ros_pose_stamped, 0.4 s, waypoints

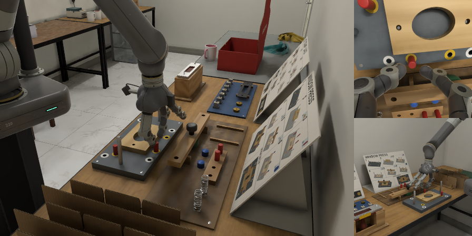R 412 280 881, -1 7 -100, -19 98 7, 23, tips 0 -24 175, 30 122 159, 0 22 178, -30 123 158. Base. Camera 960 -312 1364, -55 69 -46, 78 63 2
pose: {position: {x: 0.4121, y: 0.2803, z: 0.8806}, orientation: {x: 0.097, y: -0.995, z: -0.037, w: 0.002}}
gripper: {position: 0.0225}
thumb: {thumb_x: 0.0000, thumb_y: -0.0239, thumb_z: 0.1752}
index: {index_x: 0.0303, index_y: 0.1224, index_z: 0.1587}
middle: {middle_x: 0.0000, middle_y: 0.0219, middle_z: 0.1778}
ring: {ring_x: -0.0303, ring_y: 0.1234, ring_z: 0.1582}
base: {forward: 0.0000, left: 0.0000, turn_left: 0.000}

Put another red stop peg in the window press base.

pose: {position: {x: 0.4646, y: 0.3059, z: 0.9344}, orientation: {x: 0.023, y: -0.999, z: -0.037, w: -0.001}}
gripper: {position: 0.0229}
thumb: {thumb_x: 0.0000, thumb_y: -0.0236, thumb_z: 0.1752}
index: {index_x: 0.0303, index_y: 0.1248, index_z: 0.1571}
middle: {middle_x: 0.0000, middle_y: 0.0220, middle_z: 0.1778}
ring: {ring_x: -0.0303, ring_y: 0.1260, ring_z: 0.1554}
base: {forward: -0.0001, left: 0.0000, turn_left: 0.000}
